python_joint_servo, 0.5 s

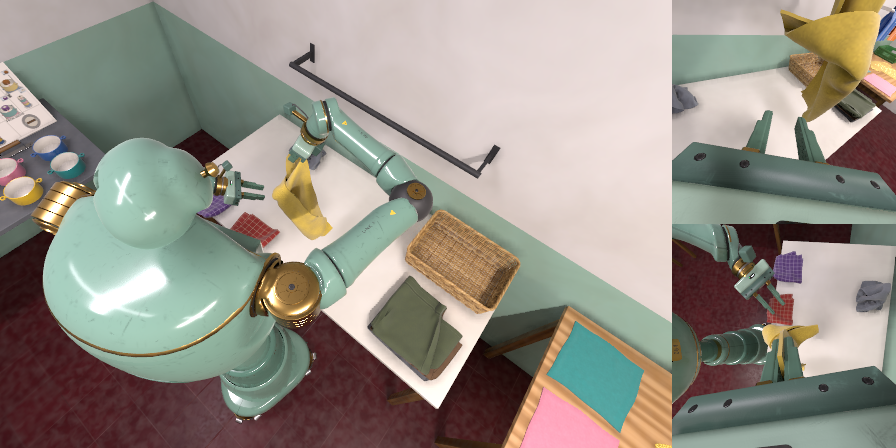R joints 94 34 -87 99 -98 82 -50, 445 -48 558, 1 47 -88, 100 0 1, 4. L joints 11 36 -36 107 81 -40 -29, 424 81 343, 45 -78 -43, -87 -50 1, 33. Torso joints 597. Base. Camera -147 -349 1288, 50 13 -86, 34 -94 6
right.servo_j([1.642, 0.597, -1.515, 1.731, -1.710, 1.433, -0.874])
right.gripper.move(0.004)
left.servo_j([0.192, 0.628, -0.631, 1.859, 1.412, -0.704, -0.508])
left.gripper.move(0.033)
torso.move(0.597)
base.move(0.000, 0.000, 0.000)

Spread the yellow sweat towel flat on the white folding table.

right.gripper.move(0.005)
left.servo_j([0.147, 0.736, -0.593, 1.948, 1.486, -0.690, -0.523])
left.gripper.move(0.045)
